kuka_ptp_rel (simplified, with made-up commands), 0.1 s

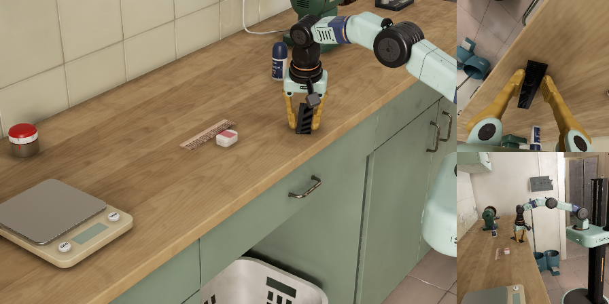R joints 17 58 46 -11 70 -119, 457 -161 17, 5 -20 -98, 97 26 0, 30. Torso joints 634. Camera -3 1246 746, 36 -80 -48, -91 -41 -1

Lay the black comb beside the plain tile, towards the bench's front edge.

GRIP(18.8)
